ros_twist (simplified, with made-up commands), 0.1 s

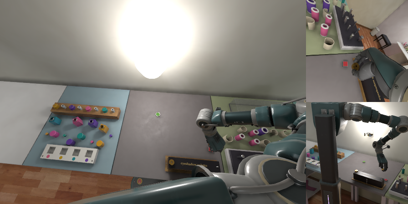R 228 -361 109, -1 -1 -100, -82 -57 1, 20, tips 15 30 124, 23 65 125, 6 65 125, -10 42 56, -22 41 51. Base. Camera 120 -17 822, 52 -9 -85, -17 -99 0

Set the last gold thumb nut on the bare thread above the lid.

twist: {linear: {x: 0.014, y: 0.000, z: -0.004}, angular: {x: 0.00, y: 0.03, z: 0.00}}
gripper: {position: 0.005}
thumb: {thumb_x: 0.000, thumb_y: 0.000, thumb_z: 0.000}
index: {index_x: 0.000, index_y: 0.000, index_z: 0.000}
middle: {middle_x: 0.000, middle_y: 0.000, middle_z: 0.000}
ring: {ring_x: 0.000, ring_y: 0.000, ring_z: 0.000}
little: {little_x: 0.000, little_y: 0.000, little_z: 0.000}
cmd_vel: {linear: {x: -0.099, y: 0.000}, angular: {z: 0.00}}
